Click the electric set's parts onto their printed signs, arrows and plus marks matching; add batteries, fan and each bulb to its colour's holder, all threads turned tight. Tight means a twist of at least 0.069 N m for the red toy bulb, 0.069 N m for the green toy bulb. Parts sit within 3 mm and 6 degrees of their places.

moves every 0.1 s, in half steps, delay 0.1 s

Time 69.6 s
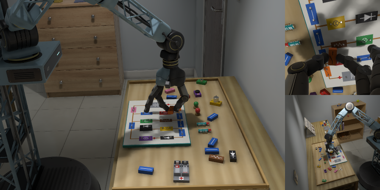C526 R524656553500600500402500519015t500479675i530595676m500518678r470596676e439520517

R534508576500478498500e545520530
R521518550501486498500
R511526528502492500500
R504518509
hold
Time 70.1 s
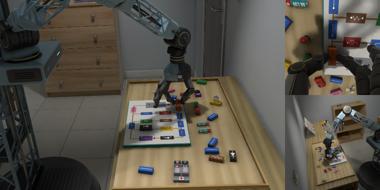C526 R530660568500600500400501503015t500479675i530595676m500518678r470595676e446525521

hold
R500500498
hold
hold
R500502498
R501504498500504500500
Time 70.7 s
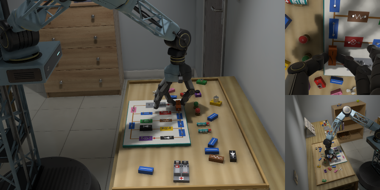C526 R530661568501600500400501503015t500479675i530595676m500518678r470595676e447525521

R502508500
R500510500
R498512500
R500512500
R500508500
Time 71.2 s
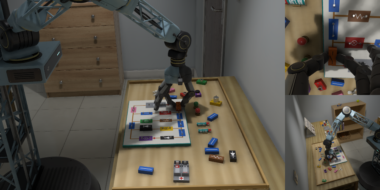C526 R530663568501600500400501505015t500479675i530595676m500518678r470595676e448526521

hold
hold
Rt500505498m500491497
Rt500501500m500499500
R500498500t500499500m500501500
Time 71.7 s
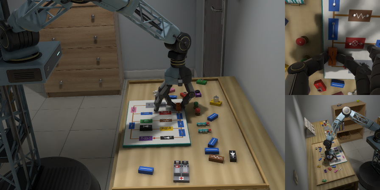C526 R530664568501600500400501505016t500479675i530595676m500518678r470595676e448527522

hold
Rt500499500m500501500
R500496500
R500484500499500504500t500495500i500502499m500505500r500502499
R498474500500500508500t500493500i500515492m500506500r500515492
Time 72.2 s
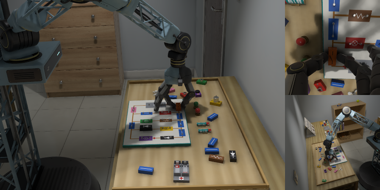C526 R530663568500600500400500505020t500477676i530595676m500521678r470595676e448526522

R486476502500500508500t500495500i500517491r500520489
R470484503500500508500t500497500i500516490m500503500r500520488
R466494504i500513491r500515489
R472504503501500504500i500510492r500509492
R484516500i500509492r500506495
